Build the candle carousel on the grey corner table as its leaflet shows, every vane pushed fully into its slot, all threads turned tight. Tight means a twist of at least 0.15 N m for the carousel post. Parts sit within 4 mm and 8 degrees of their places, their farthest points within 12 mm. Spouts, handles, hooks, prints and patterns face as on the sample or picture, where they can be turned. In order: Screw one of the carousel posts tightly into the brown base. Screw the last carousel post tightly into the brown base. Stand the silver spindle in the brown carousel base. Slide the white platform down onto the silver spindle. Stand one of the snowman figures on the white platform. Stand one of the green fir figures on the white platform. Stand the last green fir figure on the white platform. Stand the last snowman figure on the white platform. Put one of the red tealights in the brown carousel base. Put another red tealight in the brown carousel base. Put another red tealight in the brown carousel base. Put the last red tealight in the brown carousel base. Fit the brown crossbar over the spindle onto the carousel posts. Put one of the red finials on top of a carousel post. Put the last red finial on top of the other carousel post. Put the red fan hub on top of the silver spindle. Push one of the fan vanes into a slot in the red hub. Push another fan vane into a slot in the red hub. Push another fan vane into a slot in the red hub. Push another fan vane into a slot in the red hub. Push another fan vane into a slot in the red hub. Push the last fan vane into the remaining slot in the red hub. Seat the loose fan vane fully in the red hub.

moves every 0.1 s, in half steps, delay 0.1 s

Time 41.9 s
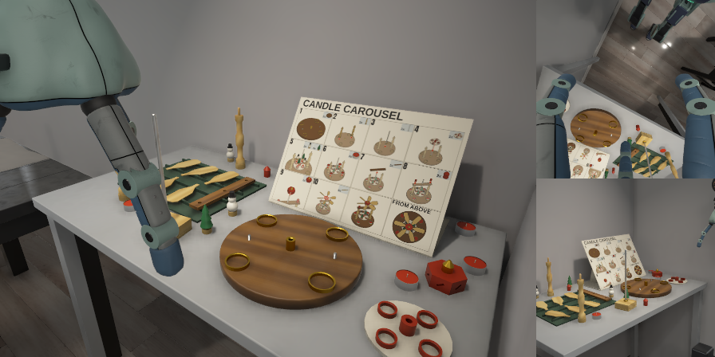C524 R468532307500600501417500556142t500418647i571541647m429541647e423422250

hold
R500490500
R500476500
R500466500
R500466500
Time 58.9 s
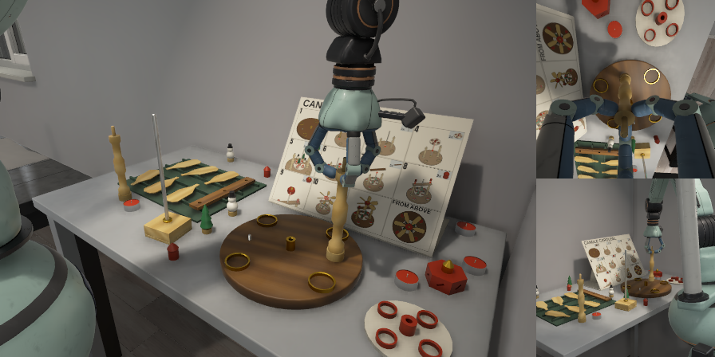C524 R531555377500600500413501451021t500480631i515509631m484508631e466439359

R502500500500406500500t500497500i503501500m498501500
R502500500500384500500t500496500i504501500m497502500
R502502500500384500500i503501500
R502502500500382500500
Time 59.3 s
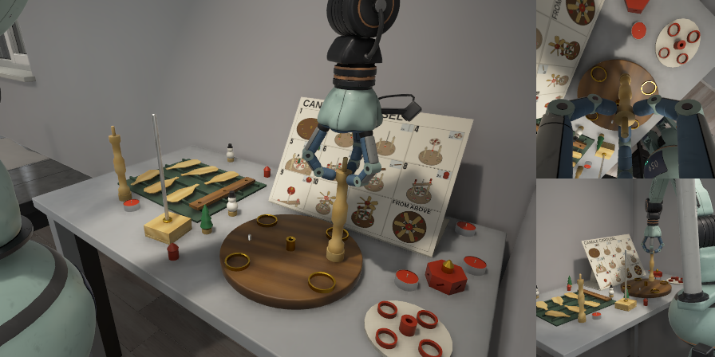C524 R532555377500600500464501407027t500477631i518510631m481510631e466439359

R502500500500380500500i502501500m499501500
R500500500500380500500t500500501i502502501m499502501
R500500500500382500500t500499501m498502501
R500500500500382500500
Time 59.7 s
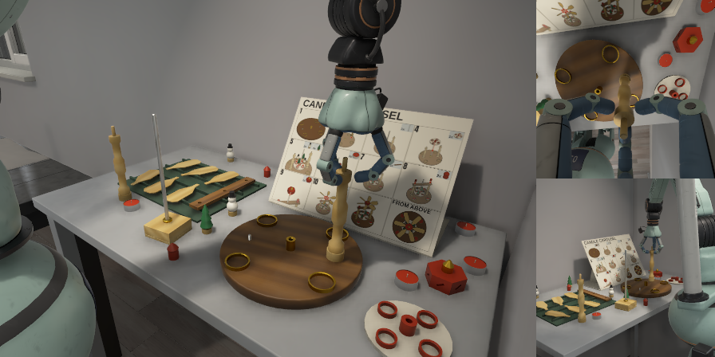C524 R532555377500600500550500413031t500476632i520511631m480511631e466439359

R500500500500382500500m499501501
R500500500500382500500
R500500500500382500500i501500501
R500500500500380500500
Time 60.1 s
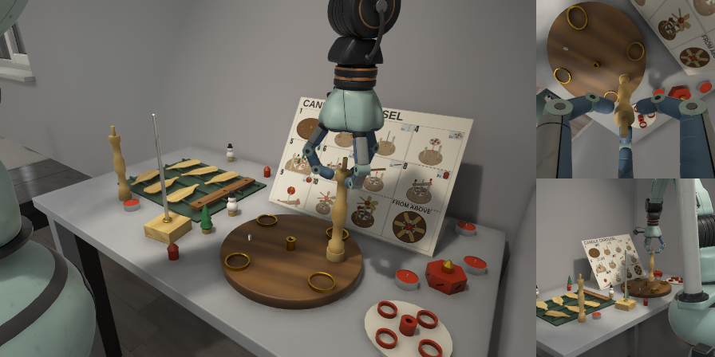C524 R532555377501600501599500484033t500475632i521512632m479513632e466439359

R500500500500382500500
R500500500500380500500
R500500500498384500500
R500500500498382500500
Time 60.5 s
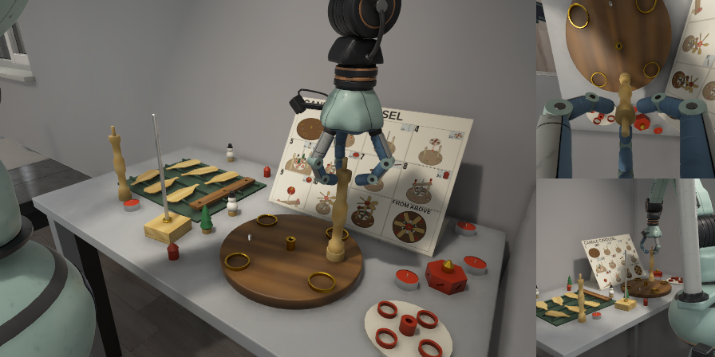C524 R532555377500600501575499567034t500475632i522512633m479513633e466439359

R500500500500380500500
R500500500500382500500
R500500500500384500500
R500500500500382500500
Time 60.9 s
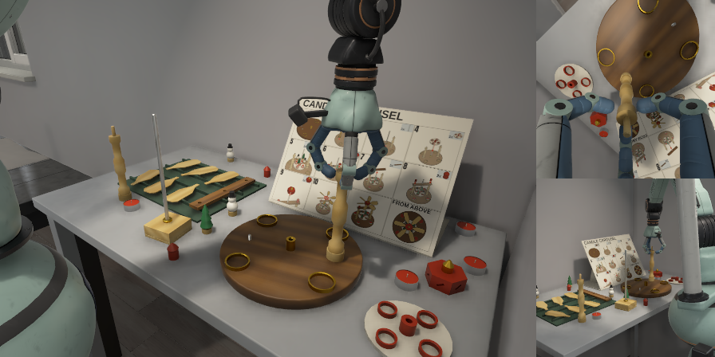C524 R532555377500600501495500600034t500475632i522512633m479513633e466439359

R500500500500382500500
R500500500500384500500
R500500500500384500500
R500500500500380498500
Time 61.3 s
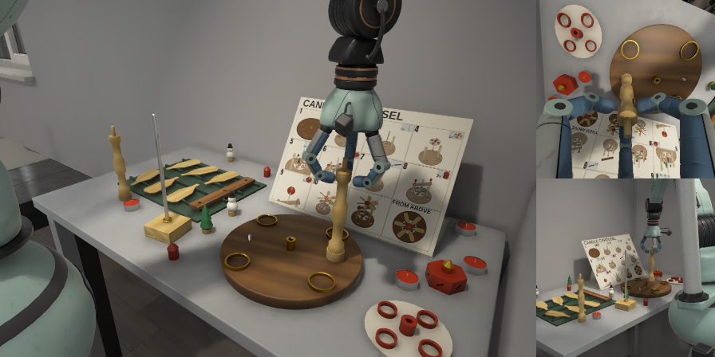C524 R532555377500600501419500559034t500475632i522512633m479513633e466439359

R500500500500390498500
R500500500500430500500
R500500500500476500500
R500500500500496500500
